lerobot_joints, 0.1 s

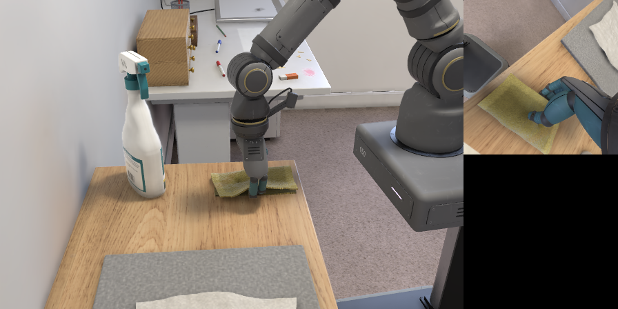R joints 0 25 8 110 1 44 -76, 425 35 28, -8 -54 -84, 11 83 -55, 23, tips 13 22 104, 18 58 105, 4 57 105. Torso joints 493. Camera 605 817 549, -15 -85 -50, -98 18 -2
{"j1.pos": 0.1, "j2.pos": 24.5, "j3.pos": 8.1, "j4.pos": 110.5, "j5.pos": 0.7, "j6.pos": 44.4, "j7.pos": -75.6, "grip.pos": 29, "thumb_x.pos": 12.9, "thumb_y.pos": 21.8, "thumb_z.pos": 104.5, "index_x.pos": 17.7, "index_y.pos": 57.8, "index_z.pos": 105.1, "middle_x.pos": 3.7, "middle_y.pos": 57.4, "middle_z.pos": 105.2, "t1.pos": 492.8}

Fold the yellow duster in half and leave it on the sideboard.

{"j1.pos": -0.2, "j2.pos": 24.4, "j3.pos": 8.1, "j4.pos": 110.2, "j5.pos": 0.7, "j6.pos": 44.8, "j7.pos": -75.2, "grip.pos": 29, "thumb_x.pos": 12.9, "thumb_y.pos": 19.6, "thumb_z.pos": 104.4, "index_x.pos": 17.7, "index_y.pos": 59.1, "index_z.pos": 105.1, "middle_x.pos": 3.7, "middle_y.pos": 59.0, "middle_z.pos": 105.2, "t1.pos": 492.8}
